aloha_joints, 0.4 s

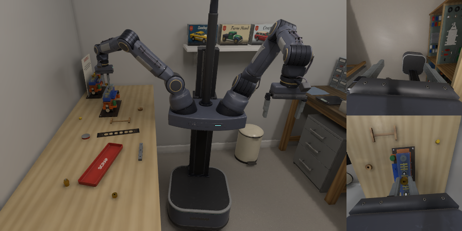R joints 77 26 -54 74 34 75 -140, -97 -673 212, 0 0 -100, 18 -98 0, 21. L joints -7 23 0 77 -20 83 10, 494 237 321, 0 0 -100, 0 -100 0, 110. Torso joints 572. Base. Camera 1243 -130 697, -88 -6 -47, -7 100 1
[-0.130, 0.395, -0.004, 1.350, -0.348, 1.450, 0.178, 1.00, 1.340, 0.456, -0.948, 1.288, 0.585, 1.304, -2.445, 0.19, 0.572, 0.000, 0.000, 0.000]

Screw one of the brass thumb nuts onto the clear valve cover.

[-0.130, 0.395, -0.004, 1.350, -0.348, 1.450, 0.178, 1.00, 1.340, 0.475, -0.933, 1.319, 0.598, 1.258, -2.453, 0.15, 0.572, 0.000, 0.000, 0.000]
